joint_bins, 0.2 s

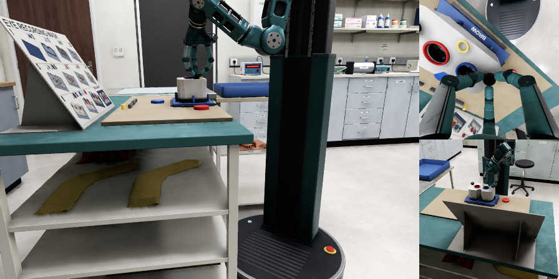R joints 43 3 124 -44 -114 -119, 244 -252 991, 1 -1 -100, 61 79 0, 25, tips 0 -20 151, 18 10 151, -18 10 151. Torso joints 797. Base. Camera 1046 402 1014, -77 -58 -26, -60 80 -1

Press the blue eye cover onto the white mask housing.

128 129 138 124 127 126 61 128 120 128 135 131 128 122 131 128 128 128 128 128
